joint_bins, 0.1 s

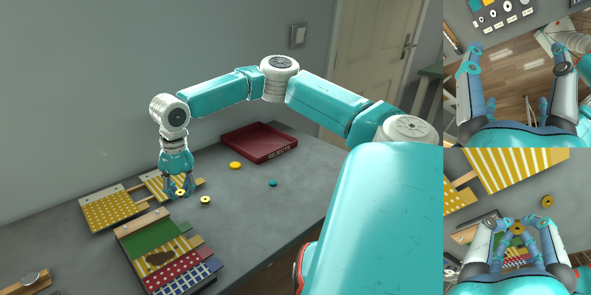R joints 99 48 -82 92 103 -84 -113, 493 -142 74, 1 0 -100, -100 6 -1, 19, tips 0 -16 123, 16 0 122, 0 17 123, -16 0 123. L joints 119 78 -78 85 -62 116 -52, 428 357 321, 0 0 -100, 0 -100 0, 126, tips 0 73 123, 73 0 123, 0 -73 123, -73 0 123. Torso joints 361. Base. Camera 118 292 519, 43 -75 -50, -88 -48 -4

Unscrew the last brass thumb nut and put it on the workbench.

123 129 124 132 123 134 165 9 128 128 128 128 128 128 128 128 128 128 128 128 128 128 128 128 128 128 128 255 128 128 128 128 128 128 128 128 128 128 128 128 128 128 128 128
